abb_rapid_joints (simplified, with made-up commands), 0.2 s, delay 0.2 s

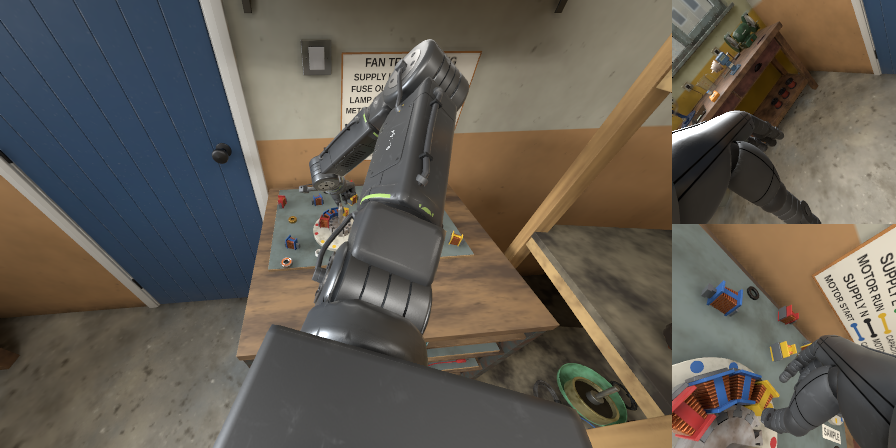R joints 16 119 -66 107 63 -56 103, 202 -667 928, -27 -1 -96, 3 -100 0, 20, tips 13 16 104, 12 62 105, 6 37 61, -8 34 54, -18 33 49. L joints -30 128 25 121 78 -44 66, 504 262 1066, 0 0 -100, -100 0 0, 81, tips 13 10 103, 18 -89 104, 3 -90 105, -11 -90 102, -24 -88 86. Torso joints 731. Base. Head -75 43. Camera 74 -81 1406, 19 -71 -68, -97 -26 0
T_ROB_R: MoveAbsJ [16.5,119.0,-65.5,107.0,62.7,-56.2,103.2], v10, fine, tool0;
T_ROB_R: g_MoveTo 20.4;
T_ROB_R: Set_thumb [12.7,16.5,104.3];
T_ROB_R: Set_index [12.5,62.1,105.4];
T_ROB_R: Set_middle [5.6,36.8,60.8];
T_ROB_R: Set_ring [-8.1,33.5,53.8];
T_ROB_R: Set_little [-17.9,32.8,48.9];
T_ROB_L: MoveAbsJ [-29.7,128.1,25.5,120.8,77.7,-43.8,65.9], v10, fine, tool0;
T_ROB_L: g_MoveTo 80.6;
T_ROB_L: Set_thumb [12.6,10.3,103.3];
T_ROB_L: Set_index [17.8,-89.0,104.3];
T_ROB_L: Set_middle [3.3,-89.5,105.3];
T_ROB_L: Set_ring [-10.6,-90.1,102.1];
T_ROB_L: Set_little [-23.7,-87.9,85.7];
Set_torso [730.8];
Set_base [0.0,0.0,0.0];
Set_head [-75.0,43.0];

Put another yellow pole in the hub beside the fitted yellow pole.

T_ROB_R: MoveAbsJ [15.6,122.2,-70.5,98.5,62.6,-42.3,81.9], v200, fine, tool0;
T_ROB_R: g_MoveTo 24.6;
T_ROB_R: Set_thumb [12.7,13.5,104.3];
T_ROB_R: Set_index [12.5,65.0,105.4];
T_ROB_R: Set_middle [5.6,36.9,62.2];
T_ROB_R: Set_ring [-8.1,33.5,55.3];
T_ROB_R: Set_little [-17.9,32.8,49.8];
